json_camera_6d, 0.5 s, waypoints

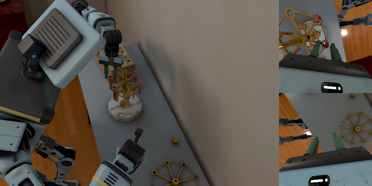R -30 256 1117, -2 29 96, 100 8 0, 46. L -145 -82 1407, -9 84 54, -98 -18 10, 33. Base. Camera 1220, 5 -67 -74
{"right": {"position": [-0.030, 0.256, 1.117], "rotation": [0.077, -0.953, 0.292, 0.997, 0.080, -0.002], "gripper": 0.046}, "left": {"position": [-0.145, -0.082, 1.407], "rotation": [-0.181, 0.515, -0.838, -0.979, -0.175, 0.104], "gripper": 0.033}, "base": [0.000, 0.000, 0.000]}

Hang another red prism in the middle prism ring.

{"right": {"position": [-0.030, 0.256, 1.117], "rotation": [0.076, -0.956, 0.285, 0.997, 0.078, -0.004], "gripper": 0.046}, "left": {"position": [-0.144, -0.138, 1.444], "rotation": [0.016, 0.538, -0.843, -0.999, -0.018, -0.031], "gripper": 0.036}, "base": [0.000, 0.000, 0.000]}
